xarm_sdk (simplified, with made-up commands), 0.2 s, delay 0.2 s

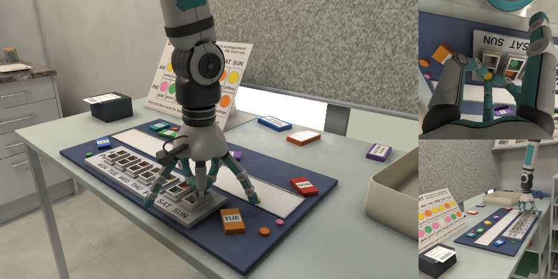R 480 -68 45, 0 0 -100, 63 78 0, 13, tips 0 -14 132, 97 -32 141, 8 12 132, -9 12 131, -97 -32 140. Base. Camera 151 -470 383, 61 69 -40, 75 -66 -1
arm.set_servo_cartesian([480.2, -68.5, 45.2, 179.9, 0.1, 141.2])
arm.set_gripper_position(69)
arm.move_thumb(0.0, -14.3, 131.5)
arm.move_index(97.4, -31.5, 141.0)
arm.move_middle(8.1, 11.5, 131.5)
arm.move_ring(-9.1, 11.9, 131.4)
arm.move_little(-96.9, -31.9, 140.5)
base.move(0.0, 0.0, 0.0)

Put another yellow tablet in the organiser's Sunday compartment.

arm.set_servo_cartesian([479.8, -67.5, 44.6, 179.9, 0.1, 141.3])
arm.set_gripper_position(79)
arm.move_thumb(0.0, -15.3, 131.5)
arm.move_index(97.3, -31.5, 141.1)
arm.move_middle(8.2, 12.6, 131.6)
arm.move_ring(-9.1, 13.0, 131.5)
arm.move_little(-96.9, -32.1, 140.4)
base.move(-0.2, -0.2, 0.0)
